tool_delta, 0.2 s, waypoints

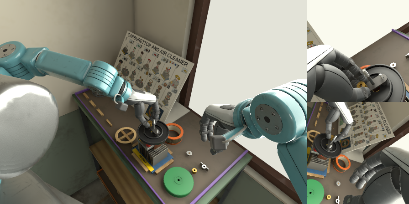R 147 355 283, 0 100 0, -16 0 99, 23, tips 15 28 124, 23 65 125, 7 65 126. L 3 453 437, 18 97 -16, -78 4 -63, 5, tips 17 -38 123, 23 -59 125, 6 -58 124. Base. Camera 620, 2 64 77, 100 -4 0

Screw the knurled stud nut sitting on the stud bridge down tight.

R500500500500500500501t500500500i500500500m500500500 L500498499491503539495t499492498i499504499m500504499 B500500500
